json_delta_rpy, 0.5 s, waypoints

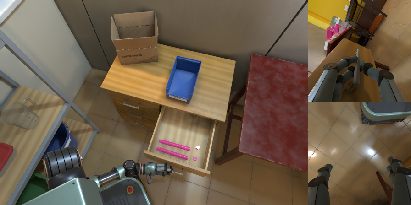R 433 -238 538, 0 0 -100, 0 100 0, 126, tips 0 -75 146, 12 74 147, -12 74 147. L 426 81 509, 86 -50 -10, -28 -29 -92, 0, tips 0 6 144, 12 -12 146, -12 2 143. Camera 330 12 1625, 17 40 -90, 89 -45 -4

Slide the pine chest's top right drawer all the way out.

{"right": {"position": {"x": -0.7, "y": -0.2, "z": 0.4}, "rotation": {"roll": 0.0, "pitch": -0.1, "yaw": 0.0}}, "left": {"position": {"x": -8.6, "y": 1.3, "z": 1.3}, "rotation": {"roll": 0.0, "pitch": -0.6, "yaw": -0.5}, "thumb": {"thumb_x": 0.0, "thumb_y": -28.0, "thumb_z": -18.0}, "index": {"index_x": 0.0, "index_y": 23.1, "index_z": -12.0}, "middle": {"middle_x": 0.0, "middle_y": 13.3, "middle_z": -9.2}}}
